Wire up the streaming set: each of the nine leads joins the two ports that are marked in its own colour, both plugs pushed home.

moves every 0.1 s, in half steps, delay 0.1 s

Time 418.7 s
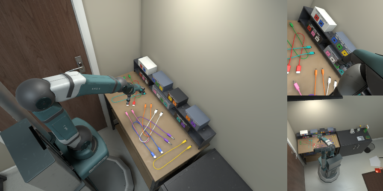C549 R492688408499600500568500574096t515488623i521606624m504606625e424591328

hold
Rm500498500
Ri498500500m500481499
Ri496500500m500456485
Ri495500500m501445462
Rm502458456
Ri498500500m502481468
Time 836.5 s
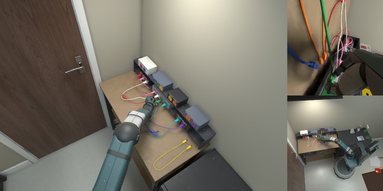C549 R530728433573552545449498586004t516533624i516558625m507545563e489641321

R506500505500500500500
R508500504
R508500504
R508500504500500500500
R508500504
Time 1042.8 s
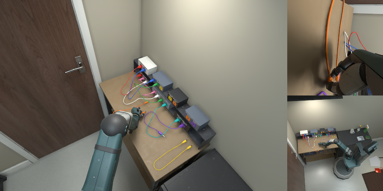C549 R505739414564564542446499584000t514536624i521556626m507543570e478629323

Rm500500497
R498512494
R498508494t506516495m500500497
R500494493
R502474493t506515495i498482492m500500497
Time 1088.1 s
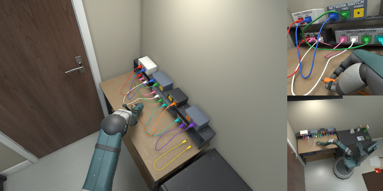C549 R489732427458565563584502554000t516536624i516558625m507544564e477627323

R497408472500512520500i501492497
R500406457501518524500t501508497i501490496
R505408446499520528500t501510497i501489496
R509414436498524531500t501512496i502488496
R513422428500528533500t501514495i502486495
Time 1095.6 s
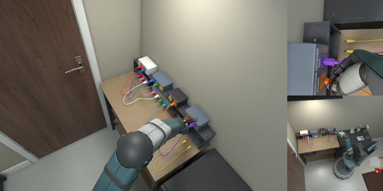C549 R569703378531535589523588458000t514538624i516558626m507545563e498605293

R502496509
hold
R504496509
R506496511
hold
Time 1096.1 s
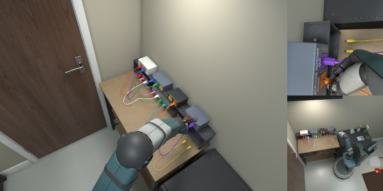C549 R569703378531535588523588457000t513538624i516558626m507545563e499605293

R507496512
hold
R508494511
R510496513
hold
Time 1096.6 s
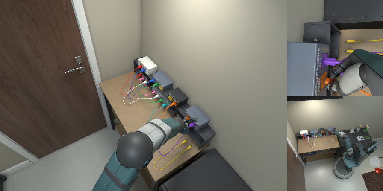C549 R569703378531535588523588457000t513538624i516558626m507545563e499605293

R508496514t506529487i506469485
R511496514
hold
R512496516
hold
R512496516
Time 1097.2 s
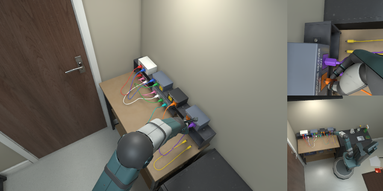C549 R570703378531535588523588457000t512539624i516559626m507545563e499605293

hold
hold
R510496517t509536481i509460477
R512496519t509538479i509459475
R514496519t509538478i509458474
hold
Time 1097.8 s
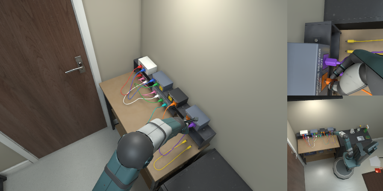C549 R570703378531535588522588457000t510540623i516559626m507545563e499606293

R514494519
R516494521
hold
R516496521
hold
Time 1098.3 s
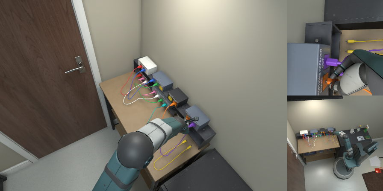C549 R570703378531536588522588457000t509541622i515560626m507545563e499606294

R514496522
hold
hold
R514496522t512538477i510455471
R515496524
R518494524
R518494524502498496500
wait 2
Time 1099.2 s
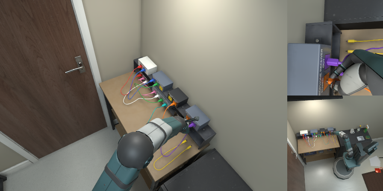C549 R571703379532535588521588457000t507543622i515561626m507545563e500606294

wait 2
R506500521502494493500t512533482i509457475m500500499
R498502517504492492500t512530485i508460479
R492504513504492492500t511528487i508463481
R488504511504494492500t510527488i507465483
R490504510t509527488i506466484
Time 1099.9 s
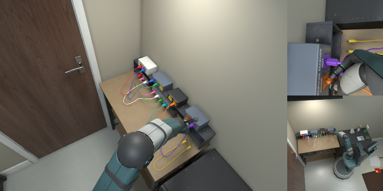C549 R570703378531533589525588459000t510540623i516559626m507545562e499605293

R491502512t508527488i506468485
hold
Rt507527488i505469485
R493500510500498500500t506524490i504472487
R495502506504502502500t505519493i503477491
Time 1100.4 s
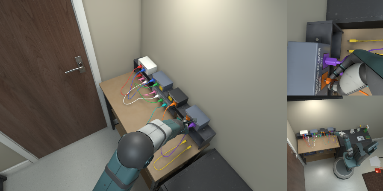C549 R569703378531531590526588460000t511539624i517559627m507545562e499605293

R500502503507508502500t505515495i502481493
R500502503512512503500t504513496i500483494
R500504503518516504500t504511497i498486495
R497504502522516503500t504510497i500487495
R495504504522516503500t505509497i501488496
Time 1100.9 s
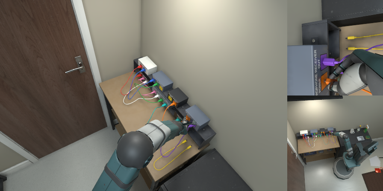C549 R569704378539523589520592467000t511537624i517558626m507545562e498605294

R496504505519516506500t505509498i501489497m500500501
R496502505516514505500i501490497
R498502504511508504500t505508498
Rm500500501
Ri501491497m500499502
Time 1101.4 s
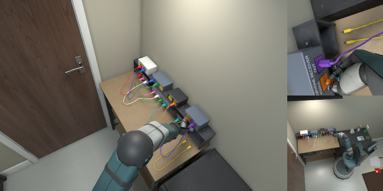C549 R569704378549512587513597479000t511536625i517558626m507545563e499606294

hold
Rt505511497i501490496m500499502
R501498502t505518494i502482493
R503496498t507525490i504475489
Rt507526490i504474489m500501499
Rt507522492i504477491m500501498
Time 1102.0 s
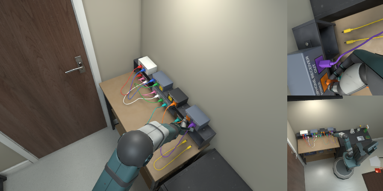C549 R569704378549513586513597479000t510537624i516557626m507544565e498606294

Rt507524491i505475489
Rt507525490i504474488m500500498
Rt507527489i504471486
R501498502t508529488i506470485
R502498503t508529487
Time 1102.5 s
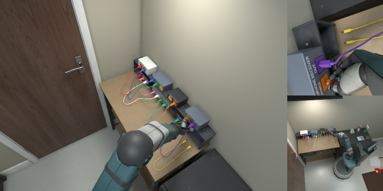C549 R569704378549513586513597479000t510538624i517557626m507545563e498605294

R505498504502500499500i505469484
hold
R505498504
R506496505
R508496507
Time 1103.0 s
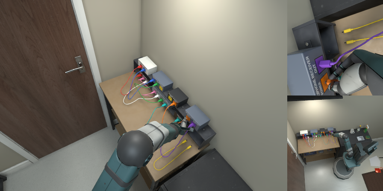C549 R570704378549513586513597479000t510538624i516558626m507545563e499606294

hold
R509496508
R510496507
R512496509
hold
R513496510
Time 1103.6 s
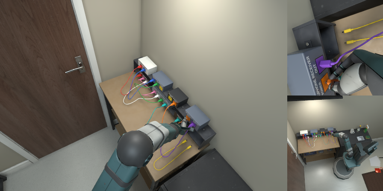C549 R570704378549513586513597479000t509538624i516558626m507545563e499606294

hold
R513496510
R516496511
R517496512
R517496512502500499500
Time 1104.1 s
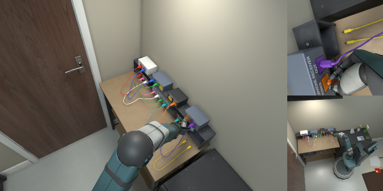C549 R570704378549513586513597478000t508539623i516557626m507545563e499606295

R517496512
R518496514
hold
hold
R502502503500500500500
hold
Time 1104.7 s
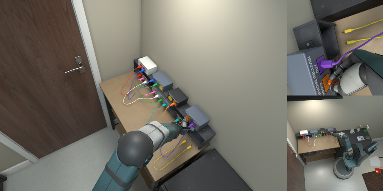C549 R570704378549513586512597478000t507539623i516557626m507545563e499606294

R505502504
hold
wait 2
R503500500t505515495i502484494
R500500500t500499500i500499500
R500500500t500498500i500502500
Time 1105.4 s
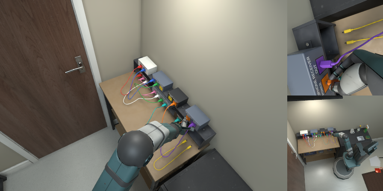C549 R570704378549513586512597478000t507537624i517557626m507545563e499606294

R499500498t500496500i500504500
R496500491t502491500i499509499m500500502
R491500482t506490500i499509499m500497504
R484500469500502500500t506494500i499505499m500499507
R476500461
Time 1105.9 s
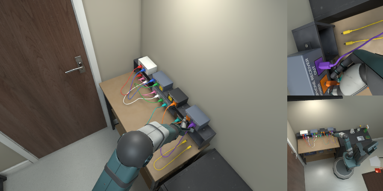C549 R569704375549513586512597478012t511527624i516566625m507543566e498604292

R466498455t503501500m499500506
R461492452499498498500m499500502
R461478454488484487500m500500502
R461462462474466472500m500500502
R466454468463452460500
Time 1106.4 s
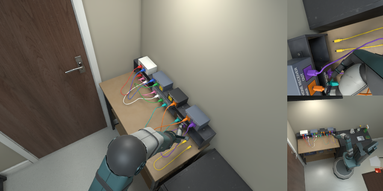C549 R559700363543515589521594473012t515528624i516567625m506543572e491595283

R472450476458444454500m500501502
R482448486455438449500
R488452494453436447500
R494458502454434445500
R496462508454434445500
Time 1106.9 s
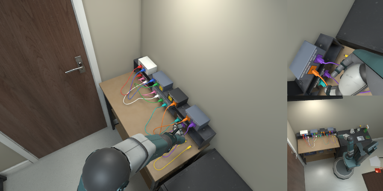C549 R552687359502546589580553471012t515528624i516567625m506544574e483589273

R498468511452434446500
R501476512452434446500
R504482515454434445500
R504488519454434445500
R506498521454434445500
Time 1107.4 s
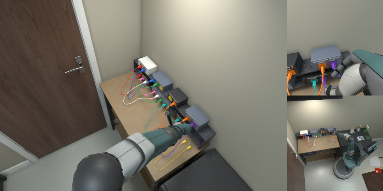C549 R552683360489580559599505512012t515528624i516567625m506544574e482588272

R506504521454434445500
R504508522454434445500
R504512522454434445500
R507518522455434446500
R505520524455434443500
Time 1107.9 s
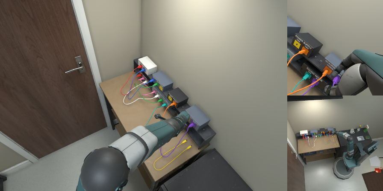C549 R554685364512598518566478572012t515528624i516567625m506544574e485591277

R502522523455434443500
R502522523455434443500
R501526522457434445500
R501526522457434445500
R501526522457436445500
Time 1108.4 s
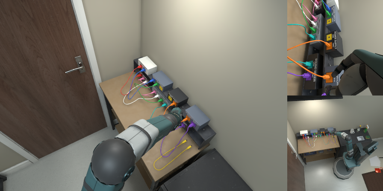C549 R558692370561579501496502600012t515528624i516567625m506544574e488595284

R501526522459438448500
R502524519464446455500
R501522514469452458500
R501518512474460465500
R500516510478468471500
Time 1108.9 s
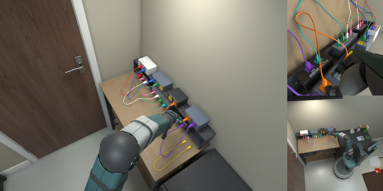C549 R559697375584553515461539583012t515528624i516567625m506544574e490598290

R502512509484476479500
R502508506488482484500
R500504503493490490500
hold
hold
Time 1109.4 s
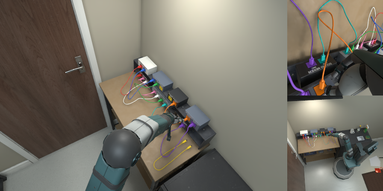C549 R559699377587542525454555570012t515528624i516567625m506544574e490600292

hold
R511506502
R521512504500502500500
R525516506500504500500
R523516508
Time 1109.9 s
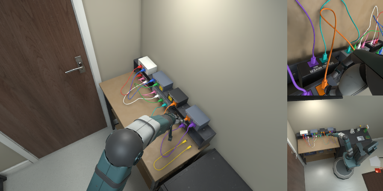C549 R563701378588542524455554571012t515528624i516567625m506544574e492602294

R523516508500504500500
R522514506
R514510502
hold
hold
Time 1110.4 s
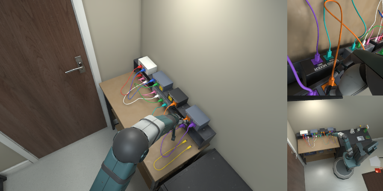C549 R567704379588542522456554572012t515528624i516567625m506544574e495605296

Rt500503500i499496500
hold
Rt500503500i500496500
Rt500503500i501495500
hold
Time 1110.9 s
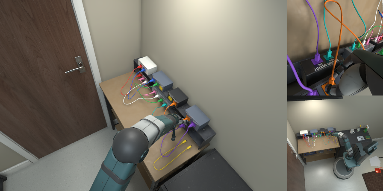C549 R567704379588542522456554572007t515531624i515562625m506544574e495605296

Rt500503500i500495500
Rt500503500i500495500
Ri499500500
Rt500503501i500501500
Rt500504499i501493498
Rt501511496i503485495m500500497
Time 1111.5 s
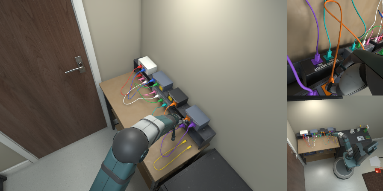C549 R567704379588542522456554572002t515534625i516559626m506544574e495605296

Rt502516493i504480492
Rm500500497
Rt502517494i502482493m500500497
Rm500500497
Rm500500497
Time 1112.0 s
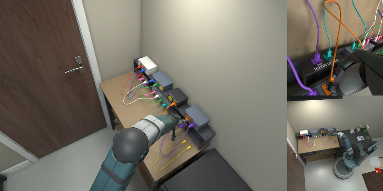C549 R567704379588542522456554572000t515535624i518556625m506544570e495605296

hold
Rt504520493i503479491m500500497
R501500502t505524490i504475488m500500497
R502498503t505525490m500500497
R504498502m500500497
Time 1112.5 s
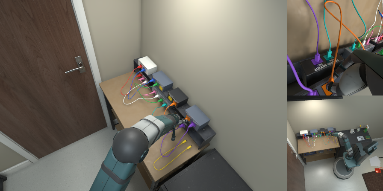C549 R567704379588542522456555572000t515535624i516556625m507544566e495605296

R505498504m500501498
R507498502500502500500
R508498504
hold
R509498506
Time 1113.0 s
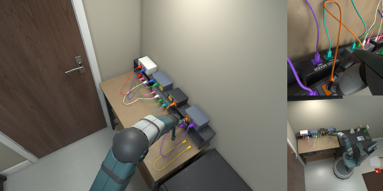C549 R567704379588542522456554572000t515535624i516556625m507545563e496605296

hold
R512498506
hold
R513498508
hold
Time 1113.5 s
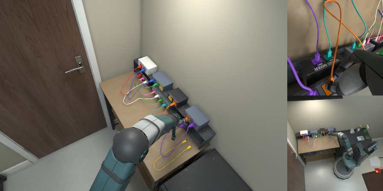C549 R568704380588542521456555571000t516535624i516556625m507545563e496606296

R513498508
R516498508
R516498508
hold
hold
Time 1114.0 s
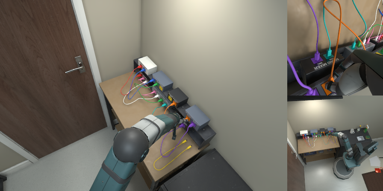C549 R568704380588542521456555572000t517535624i516556625m507545563e496606297

hold
R504500502
R500500500t501519493i504481492
R500500500500500500500t500507498i501493498
Rt501499500i500501500
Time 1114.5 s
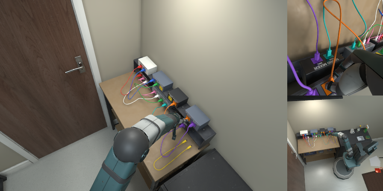C549 R568704380588542522456554572001t516535624i516556625m507545563e496606296

Rt501497500i500503500
Rt501495500i500505500
R500500500t499493500i499509499m500498503
Rt499495500m500499503
Rt498498500i499505500m500499508
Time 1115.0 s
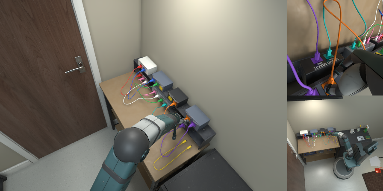C549 R568704380588542522456554572012t516528624i515565625m507544565e496606296

Rt499500500
Ri500499500m500500504
R499498498i500499500m500500502
R492494496m500500502
R484488495500498500500
